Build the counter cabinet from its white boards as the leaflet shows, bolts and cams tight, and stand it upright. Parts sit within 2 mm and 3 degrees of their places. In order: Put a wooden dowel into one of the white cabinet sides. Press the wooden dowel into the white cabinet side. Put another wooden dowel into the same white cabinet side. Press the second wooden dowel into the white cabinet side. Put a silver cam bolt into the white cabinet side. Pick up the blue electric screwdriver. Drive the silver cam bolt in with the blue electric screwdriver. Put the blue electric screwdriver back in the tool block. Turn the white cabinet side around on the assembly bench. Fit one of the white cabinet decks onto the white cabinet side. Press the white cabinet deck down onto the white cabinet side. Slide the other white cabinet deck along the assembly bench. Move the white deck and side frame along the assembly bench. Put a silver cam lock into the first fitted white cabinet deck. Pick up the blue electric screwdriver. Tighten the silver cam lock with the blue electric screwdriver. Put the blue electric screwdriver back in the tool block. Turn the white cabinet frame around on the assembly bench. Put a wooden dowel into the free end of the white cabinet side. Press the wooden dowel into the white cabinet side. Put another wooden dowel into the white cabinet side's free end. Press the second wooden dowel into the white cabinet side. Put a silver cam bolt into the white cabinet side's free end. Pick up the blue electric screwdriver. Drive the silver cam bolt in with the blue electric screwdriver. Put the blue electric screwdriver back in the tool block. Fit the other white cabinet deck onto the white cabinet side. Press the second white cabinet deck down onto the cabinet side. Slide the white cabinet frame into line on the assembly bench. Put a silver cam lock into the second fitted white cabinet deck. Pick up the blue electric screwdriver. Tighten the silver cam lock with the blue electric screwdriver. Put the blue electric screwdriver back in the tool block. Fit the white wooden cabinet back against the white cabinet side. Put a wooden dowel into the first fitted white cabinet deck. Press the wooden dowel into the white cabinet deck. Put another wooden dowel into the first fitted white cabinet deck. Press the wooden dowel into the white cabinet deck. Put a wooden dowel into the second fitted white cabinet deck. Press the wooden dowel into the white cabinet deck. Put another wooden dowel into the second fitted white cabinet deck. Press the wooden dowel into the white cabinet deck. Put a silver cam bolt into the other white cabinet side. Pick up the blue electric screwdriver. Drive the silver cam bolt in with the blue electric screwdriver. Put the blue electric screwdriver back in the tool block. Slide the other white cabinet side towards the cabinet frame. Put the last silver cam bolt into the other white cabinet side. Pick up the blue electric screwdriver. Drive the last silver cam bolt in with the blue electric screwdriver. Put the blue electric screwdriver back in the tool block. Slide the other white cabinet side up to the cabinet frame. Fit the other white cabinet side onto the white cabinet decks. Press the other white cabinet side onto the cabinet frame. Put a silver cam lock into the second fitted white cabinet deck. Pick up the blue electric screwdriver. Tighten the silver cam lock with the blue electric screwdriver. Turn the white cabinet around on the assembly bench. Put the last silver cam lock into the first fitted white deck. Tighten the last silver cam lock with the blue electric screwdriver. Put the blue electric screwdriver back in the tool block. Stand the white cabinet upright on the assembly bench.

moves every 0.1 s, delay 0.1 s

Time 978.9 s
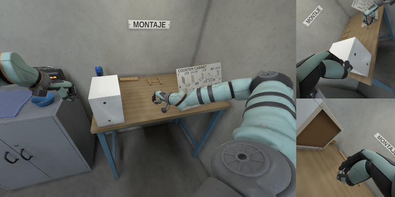C538 R510606389470586541450449570008t514527604i521547605m505548605e594544329 L426574345501600501464502407000t529446586i518465553m504466554e412504255 E465535

R458483469516499514500e487523513
R459486470516500514500e482531515
R459489471516501513500e475540516
R457492471516503513500e468548516
